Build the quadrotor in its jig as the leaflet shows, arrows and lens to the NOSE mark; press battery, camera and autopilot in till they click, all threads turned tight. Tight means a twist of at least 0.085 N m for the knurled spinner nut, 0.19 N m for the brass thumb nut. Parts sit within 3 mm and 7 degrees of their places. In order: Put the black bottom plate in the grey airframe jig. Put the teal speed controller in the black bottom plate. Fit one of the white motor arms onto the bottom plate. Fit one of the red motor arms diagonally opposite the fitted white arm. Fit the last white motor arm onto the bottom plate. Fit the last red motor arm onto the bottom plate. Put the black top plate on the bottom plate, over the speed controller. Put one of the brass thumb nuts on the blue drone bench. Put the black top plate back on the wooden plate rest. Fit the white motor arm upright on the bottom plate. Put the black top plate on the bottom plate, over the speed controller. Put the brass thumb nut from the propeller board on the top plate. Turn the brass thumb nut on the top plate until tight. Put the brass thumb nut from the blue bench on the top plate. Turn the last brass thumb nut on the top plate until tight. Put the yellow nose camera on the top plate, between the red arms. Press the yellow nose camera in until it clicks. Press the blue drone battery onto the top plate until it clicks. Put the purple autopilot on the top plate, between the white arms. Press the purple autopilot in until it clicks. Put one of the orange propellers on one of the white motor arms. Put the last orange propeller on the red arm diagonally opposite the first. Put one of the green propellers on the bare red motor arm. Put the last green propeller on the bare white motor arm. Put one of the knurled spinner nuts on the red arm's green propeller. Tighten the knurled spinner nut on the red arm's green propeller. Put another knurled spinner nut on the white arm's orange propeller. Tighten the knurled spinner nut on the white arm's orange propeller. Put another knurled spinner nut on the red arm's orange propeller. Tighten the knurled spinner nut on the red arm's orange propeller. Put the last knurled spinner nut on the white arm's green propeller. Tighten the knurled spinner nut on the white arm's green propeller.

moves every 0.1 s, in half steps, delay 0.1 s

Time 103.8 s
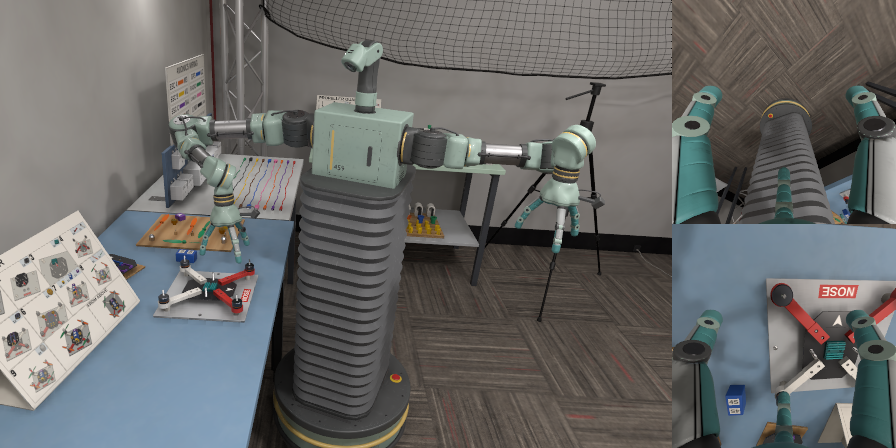C524 R428675585509599491444497417142t500417647i571541647m429541647e386599650 L649625535500600500480500402142t500582647i571459647m429459647e670590598

R392492505506548500500
R392494503506548500500
R394496503506546500500
R394496505506546500500
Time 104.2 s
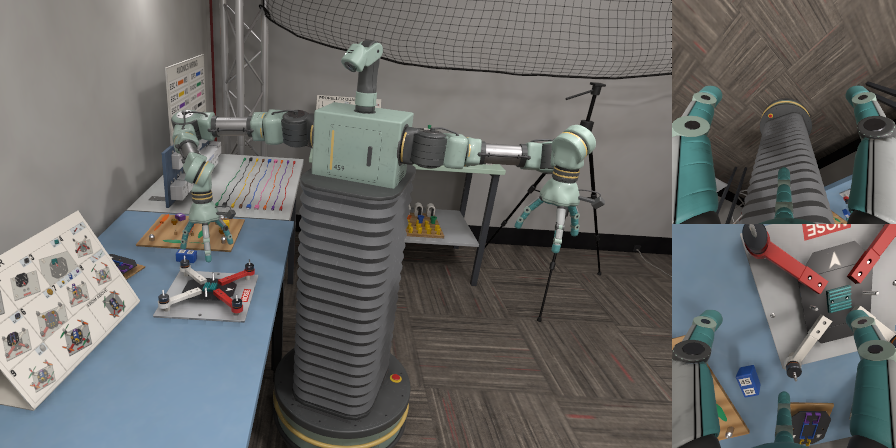C524 R411674586507599492425500434142t500418647i571541647m429541647e387597656 L649625535500600500480500402142t500582647i571459647m429459647e670590598

R394498505506546500500
R394500505506548502500
R394502505506548502500
R394502505504548502500
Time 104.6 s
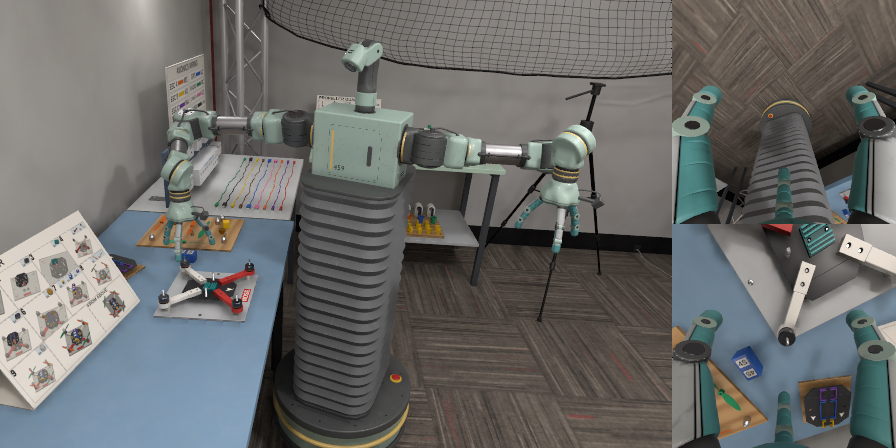C524 R396674586506600494412502452142t500418647i571541647m429541647e387597657 L649625535500600500480500402142t500582647i571459647m429459647e670590598

R394504503504548502500
R394506503504548502500
R394508503504548502500
R394508505504546502500
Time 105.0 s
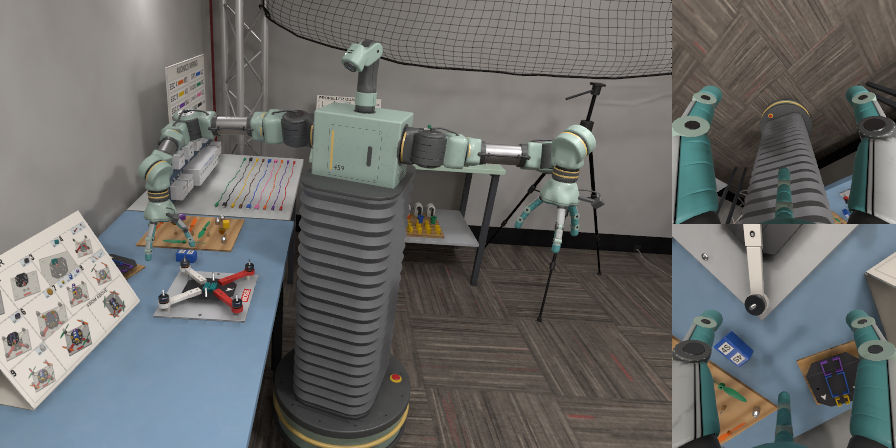C524 R378675586503600495402502479142t500418647i571541647m429541647e387597655 L649625535500600500480500402142t500582647i571459647m429459647e670590598

R394508505504546502500e496502466
R394510505504546504500
R394512503504548504500
R396514503504546504500
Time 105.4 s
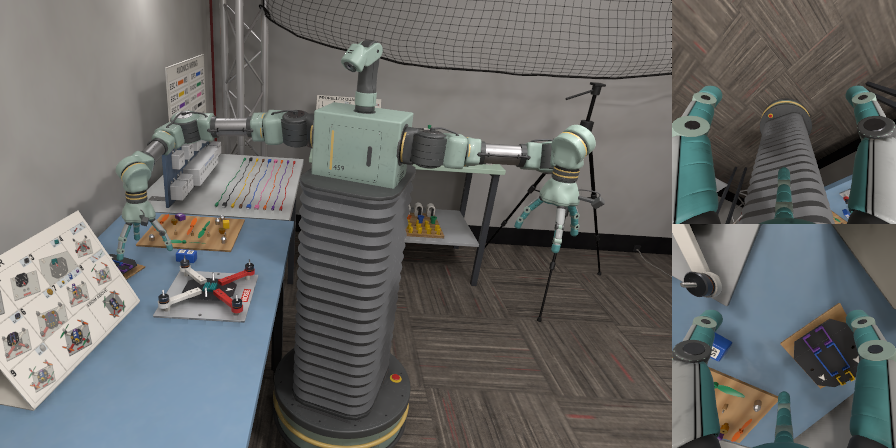C524 R363677587502600497400502501142t500418647i571541647m429541647e386598651 L649625535500600500480500402142t500582647i571459647m429459647e670590598

R402518503502544504500
R410520505502540504500
R426522503502534504500
R440524503502528504500
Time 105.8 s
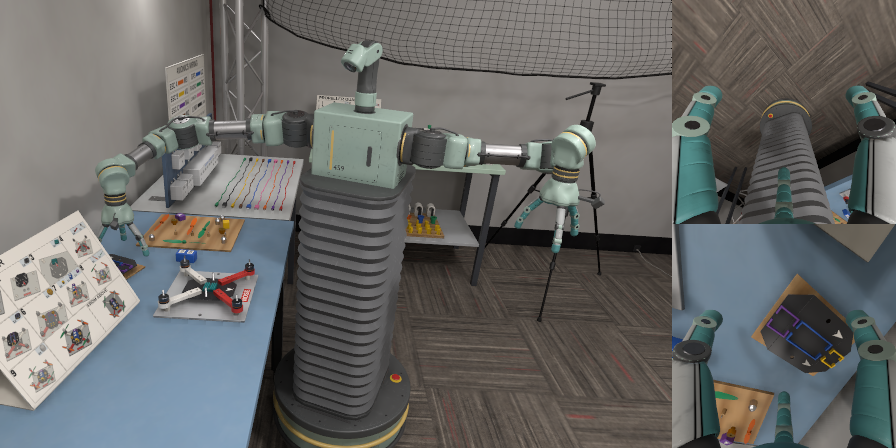C524 R345680587500600499404500528142t500418647i571541647m429541647e386601640 L649625535500600500480500402142t500582647i571459647m429459647e670590598

R460526502
R476526502500510502500
R490522502
R498514502
